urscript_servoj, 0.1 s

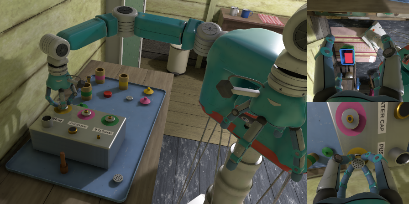R joints 70 71 -71 73 95 -83 31, 522 -469 130, -2 1 -100, 97 -26 -2, 26, tips 0 -18 123, 20 0 123, 0 21 123, -20 0 123. L joints 115 58 -76 102 -58 97 -19, 391 153 383, 0 0 -100, 0 -100 0, 126, tips 0 73 123, 73 0 123, 0 -73 123, -73 0 123. Torso joints 442. Base. Camera 761 273 679, -55 -61 -57, -79 60 12
servoj([1.2212, 1.2432, -1.2376, 1.2715, 1.6630, -1.4550, 0.5396]) # right
rq_move(203) # right
set_thumb([0.000, -0.018, 0.123]) # right
set_index([0.020, 0.000, 0.123]) # right
set_middle([0.000, 0.021, 0.123]) # right
set_ring([-0.020, 0.000, 0.123]) # right
servoj([2.0129, 1.0106, -1.3317, 1.7829, -1.0116, 1.6984, -0.3232]) # left
rq_move(0) # left
set_thumb([0.000, 0.073, 0.123]) # left
set_index([0.073, 0.000, 0.123]) # left
set_middle([0.000, -0.073, 0.123]) # left
set_ring([-0.073, 0.000, 0.123]) # left
set_torso([0.442])
set_base([0.000, 0.000, 0.0000])

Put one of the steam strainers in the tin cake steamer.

servoj([1.2117, 1.2388, -1.2385, 1.2700, 1.6586, -1.4440, 0.5396]) # right
rq_move(233) # right
set_thumb([0.000, -0.007, 0.118]) # right
set_index([0.004, 0.000, 0.115]) # right
set_middle([0.000, 0.004, 0.116]) # right
set_ring([-0.004, 0.000, 0.116]) # right
set_base([0.000, 0.000, -0.0007])
